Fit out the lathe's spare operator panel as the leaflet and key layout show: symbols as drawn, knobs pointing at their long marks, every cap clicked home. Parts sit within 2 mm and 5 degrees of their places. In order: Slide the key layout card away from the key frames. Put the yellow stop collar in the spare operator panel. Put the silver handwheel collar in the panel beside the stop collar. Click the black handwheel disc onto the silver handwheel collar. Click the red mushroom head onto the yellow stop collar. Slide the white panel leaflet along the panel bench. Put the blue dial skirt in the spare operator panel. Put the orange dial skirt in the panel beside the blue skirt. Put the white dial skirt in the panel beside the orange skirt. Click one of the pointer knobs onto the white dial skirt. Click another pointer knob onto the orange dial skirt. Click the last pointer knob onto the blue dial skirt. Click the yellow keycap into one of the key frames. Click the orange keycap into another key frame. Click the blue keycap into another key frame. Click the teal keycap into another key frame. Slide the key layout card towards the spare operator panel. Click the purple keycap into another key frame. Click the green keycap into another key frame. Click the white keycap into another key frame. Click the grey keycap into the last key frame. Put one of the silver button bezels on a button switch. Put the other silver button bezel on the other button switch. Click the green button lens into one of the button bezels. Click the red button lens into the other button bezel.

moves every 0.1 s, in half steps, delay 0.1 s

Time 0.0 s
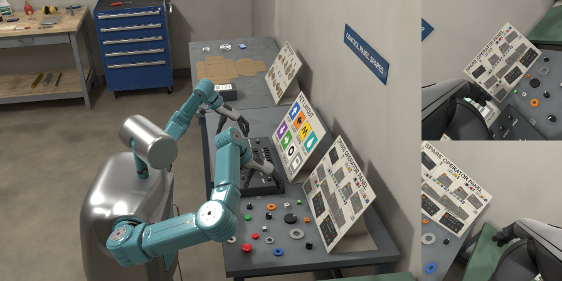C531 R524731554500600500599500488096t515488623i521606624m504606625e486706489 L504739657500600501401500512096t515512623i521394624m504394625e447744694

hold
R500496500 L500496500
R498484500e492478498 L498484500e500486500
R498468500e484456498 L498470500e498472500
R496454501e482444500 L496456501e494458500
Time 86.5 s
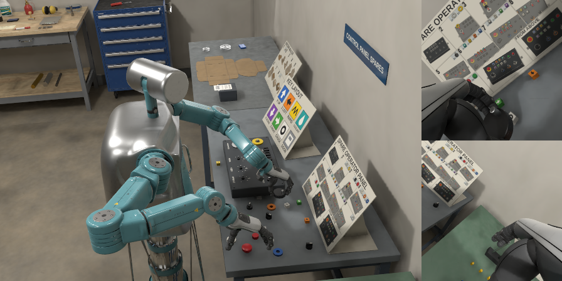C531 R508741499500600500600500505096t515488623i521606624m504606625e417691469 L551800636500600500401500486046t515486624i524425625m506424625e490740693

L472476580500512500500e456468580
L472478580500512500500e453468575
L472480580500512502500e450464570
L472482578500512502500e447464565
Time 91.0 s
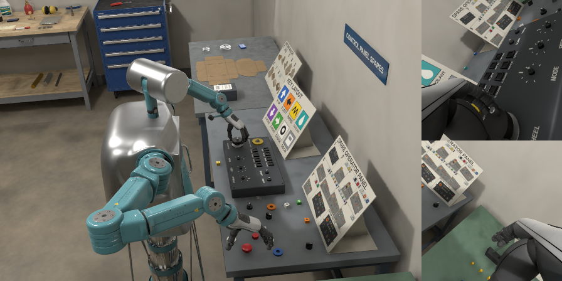C531 R508741499500600500600500505096t515488623i521606624m504606625e417691469 L513799740500600500411500546046t516486625i524425625m506424626e439709736

L500508500
L500508500
L500506500
hold
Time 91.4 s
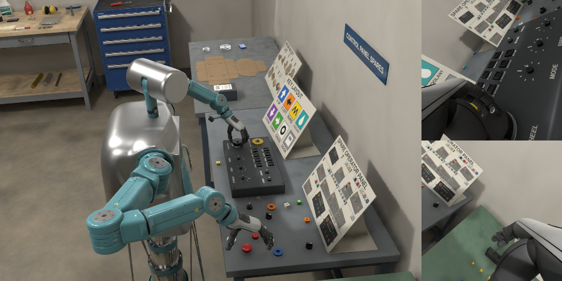C531 R508741499500600500600500505096t515488623i521606624m504606625e417691469 L514801740500600500411500546046t516486625i524425625m506424626e440710735

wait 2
Lt500497500i500501500m500502500
L500498500t501500500i500501500m500501500
Lt500501500i500499500m500499500
Lt500502500i500498500m500498500
L498490501t500502500i500497500m500497500
L497482503t500503500i500497500m500497500
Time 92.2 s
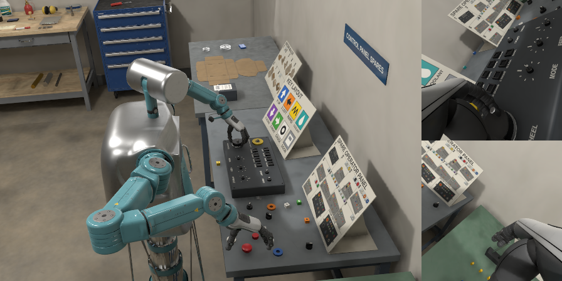C531 R508741499500600500600500505096t515488623i521606624m504606625e417691469 L514801740500600500411500546049t516488625i524424625m506423626e440710735

L497478503t500504500i500493500m500494500
L500480500500498500500t500502500
L500486498500488500500
L500494500500478500500
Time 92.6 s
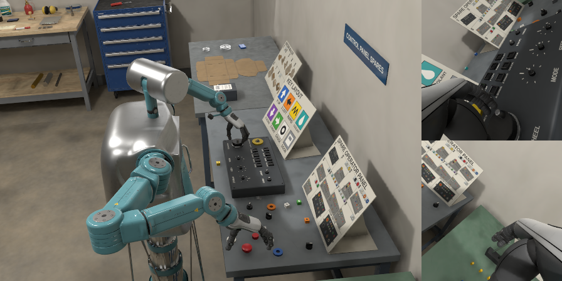C531 R508741499500600500600500505096t515488623i521606624m504606625e417691469 L513797741500600500411500545058t516491625i524417626m507417626e438708736

L500500500500474500500
L500502500500472500500t499499500
L500500500500470500500
L500500500500472500500
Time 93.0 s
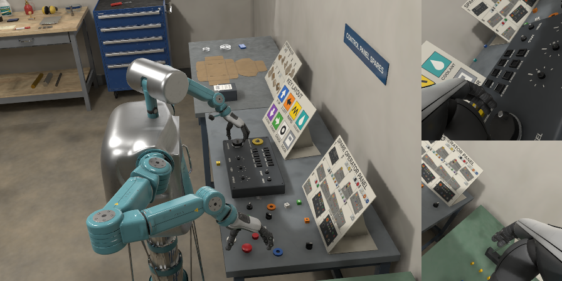C531 R508741499500600500600500505096t515488623i521606624m504606625e417691469 L513796741500600500404500529059t516491625i524416625m507416626e435706736

L500500500500484500500
L500500500500494500500
hold
hold
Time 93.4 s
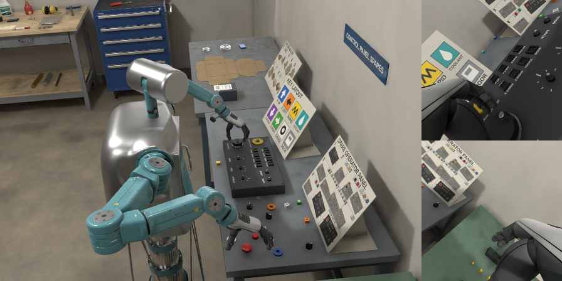C531 R508741499500600500600500505096t515488623i521606624m504606625e417691469 L513796741500600500401500516059t515490625i524416625m507416626e434705736

Lt500498500i500503500m500503500
Lt500493500i500508500m500509500
L500500500498500500500t500489500i500512500m500513500
Lt500489500i500512500m500513500
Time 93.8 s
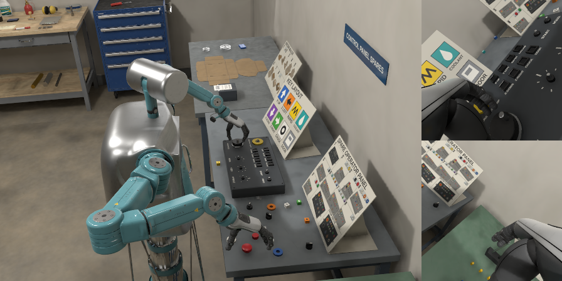C531 R508741499500600500600500505096t515488623i521606624m504606625e417691469 L513796741500600500401500516049t515486625i524421626m507422626e434705736

L500504500t500489500i500512500
L500508500t500490500i500506500m500507500
L500512500t500496500i500505500
L500512500t500498499m500503499
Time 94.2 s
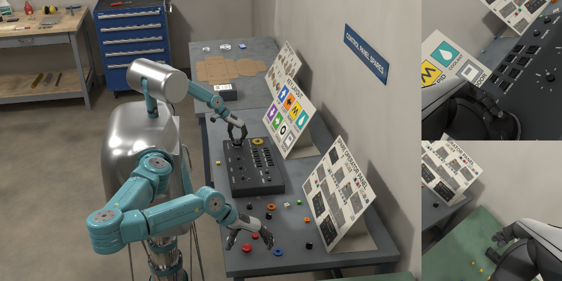C531 R508741499500600500600500505096t515488623i521606624m504606625e417691469 L513797741500600499401500516025t515474625i524434626m507434626e434705736

L500518500t501493498i499505499m500504498
L500524500
hold
hold
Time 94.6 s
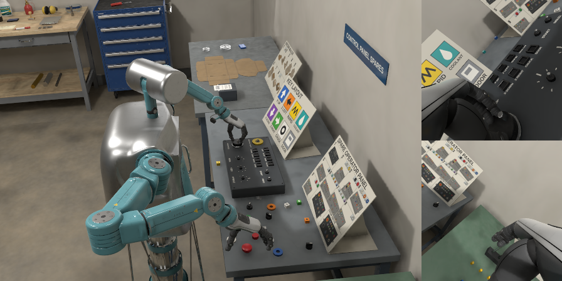C531 R507741499500600500600500505096t515488623i521606624m504606625e417691469 L513797741501600499401501516023t515475625i524436625m507438624e435706736

hold
L498498500i499503499
L499476498502500500500t501496499i500499500m500496501
L501458486t500506500i500491500m500489501
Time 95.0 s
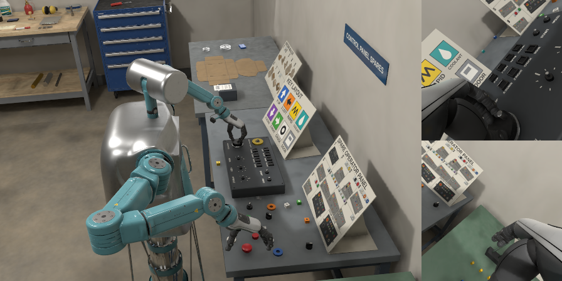C531 R508741499500600500600500505096t515488623i521606624m504606625e417691469 L513797741500600499401500516017t516470624i523438625m507438624e435706736

L495456470500498500500t499514501i500485501m500485501
L493470455498496500500i500488500
L495484445498496500500t500507500
Re500498500 L495490439500494500500e486494499
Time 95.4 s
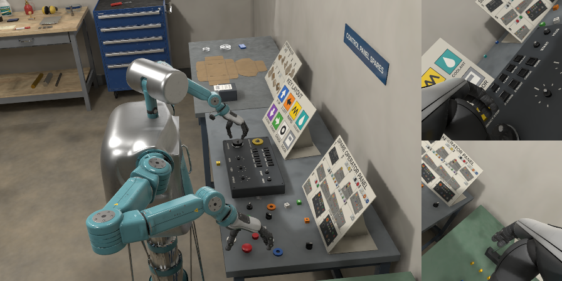C531 R508741499500600500600500505096t515488623i521606624m504606625e417691469 L512789734500600500401500514044t515482625i524424625m507423625e430701736

L494490433500494500500
L494490424500492500500
L493494414500492502500
L496492400500492500500
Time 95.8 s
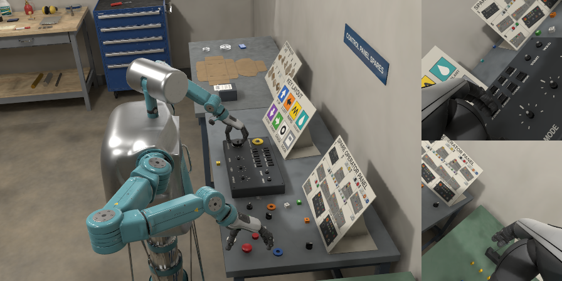C531 R508741499500600500600500505096t515488623i521606624m504606625e417691469 L511787719500600500400500509046t515484624i524422625m507422625e428700736

L496492390498490500500
L497492386498490500500
L500494385500492500500
L500496385500494500500
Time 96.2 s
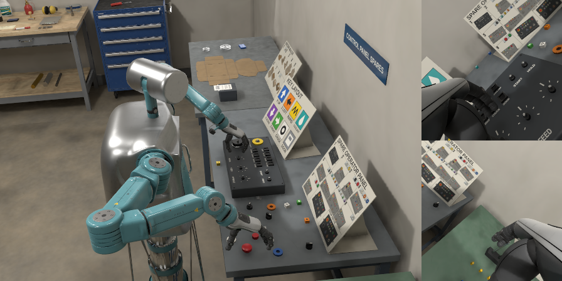C531 R508741499500600500600500505096t515488623i521606624m504606625e417691469 L510786696500600500400500503046t515484624i524422625m507422625e432704736

L500498385500494500500
L502500385e590554479
L502504385e599558467
L504504386e604560456
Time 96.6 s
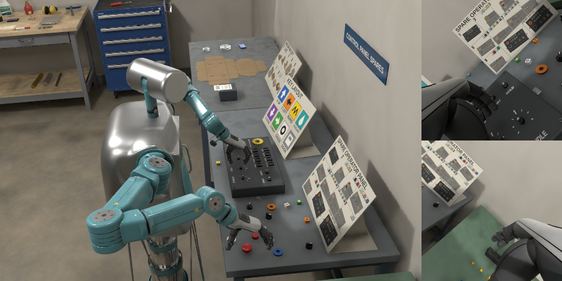C531 R508741499500600500600500505096t515488623i521606624m504606625e417691469 L511785672500600500400500499046t515484624i524422625m507422625e448714734

L504506384
L506508384500502500500
L506510386500504500500
L504512386500506500500e584554412
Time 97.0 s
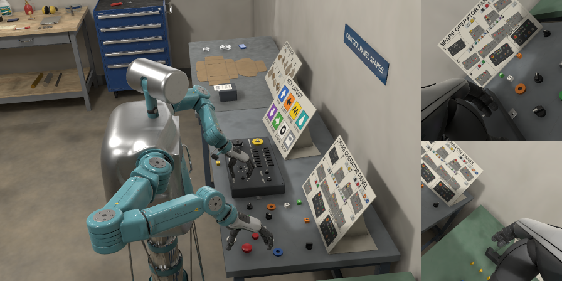C531 R508741499500600500600500505096t515488623i521606624m504606625e417691469 L512787648500600500400500500046t515484624i524422625m507422625e469727722

L504514386500510500500e573548405
L504518386500512500500e561542402
L504520386498512500500e551538401
L503522387498514500500e543532401
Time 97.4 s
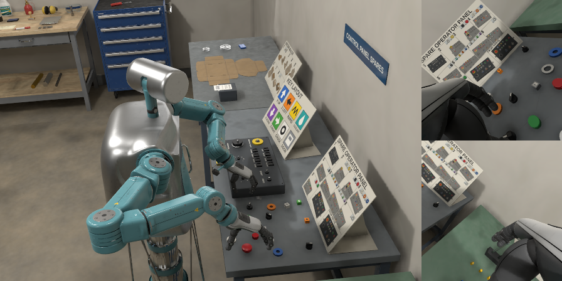C531 R508741499500600500600500505096t515488623i521606624m504606625e417691469 L513790624500600500400500507046t515484624i524422625m507422625e485738702

L503524387500518500500e532528403
L501526389500520500500e524524405
L499528388498522500500e516520409
L496532392498524500500e512516412
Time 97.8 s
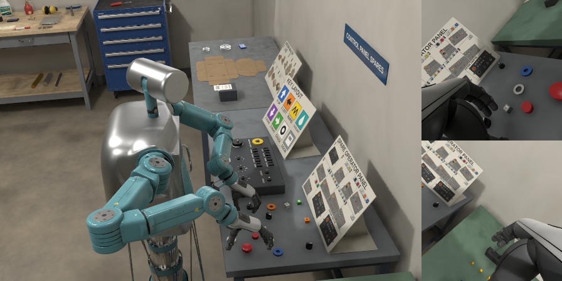C531 R508741499500600500600500505096t515488623i521606624m504606625e417691469 L513795601500600500402500520046t515484624i524422625m507422625e492744681

L495534396498524500500e506512417
L493534405498524500500e502510426
L492532418498524500500e497508437
L491528436498522500500e496506451
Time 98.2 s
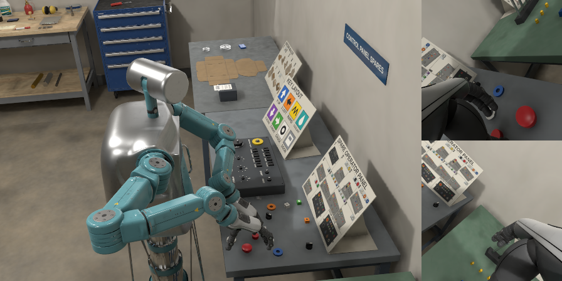C531 R508741499500600500600500505096t515488623i521606624m504606625e417691469 L512802580500600500407500536046t515484624i524422625m507422625e494747664

L493522453498518500500
L496512474
hold
L500500500500500500500
